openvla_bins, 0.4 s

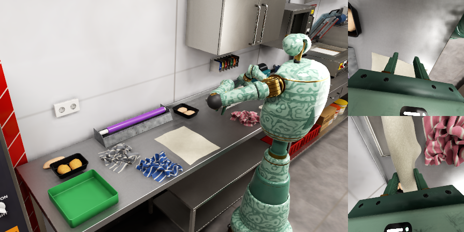R 493 -201 2214, -34 59 73, 57 75 -34, 40. L 317 -32 2002, -13 80 59, 65 52 -55, 41. Base. Camera 1105, 3 -88 -48

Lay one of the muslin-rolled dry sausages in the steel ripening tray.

128 128 128 128 128 128 85 128 128 128 128 128 128 96 132 115 128
